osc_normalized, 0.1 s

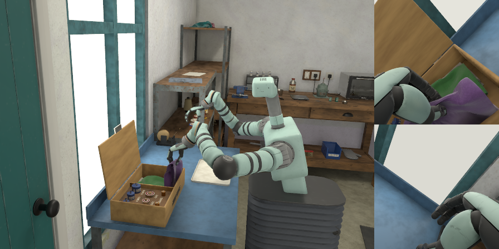R 574 -320 209, 16 26 -95, 99 0 17, 43, tips 13 12 105, 18 67 105, 3 67 105. L 569 199 150, 6 1 -100, -100 -5 -6, 0, tips 10 -35 103, 14 -48 105, 3 -47 104. Base. Camera 291 1589 758, 16 -95 -28, -98 -17 3

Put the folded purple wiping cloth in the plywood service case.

[0.000, 0.000, 0.000, 0.000, 0.000, 0.000, -0.08, 0.000, 0.000, 0.000, 0.000, 0.000, 0.000, 0.000, 0.000, 0.000, 0.019, -0.004, -0.026, -0.013, -0.023, 0.014, 1.00, 0.000, 0.000, 0.000, 0.000, 0.000, 0.000, 0.000, 0.000, 0.000, 0.000, 0.000, 0.000]
